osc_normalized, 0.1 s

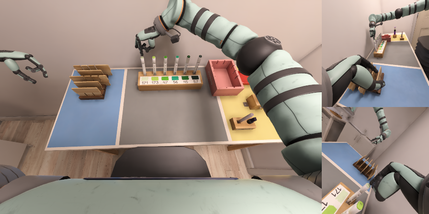R 557 81 181, -10 25 -96, -3 97 26, 0, tips 17 37 67, 14 40 105, 5 36 63. L 407 439 205, -44 -36 -82, -64 77 0, 15, tips 13 -20 104, 13 -59 105, 6 -36 62. Base. Head 0 57. Camera 123 2 552, 43 0 -90, 0 -100 0

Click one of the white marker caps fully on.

[-0.008, 0.001, -0.040, 0.000, 0.000, 0.000, 1.00, 0.000, 0.000, 0.000, 0.000, 0.000, 0.000, 0.000, 0.000, 0.000, 0.000, 0.000, 0.000, 0.000, 0.000, 0.000, 0.61, 0.000, 0.000, 0.000, 0.000, 0.000, 0.000, 0.000, 0.000, 0.000, 0.000, 0.000, 0.000, 0.000, 0.000]
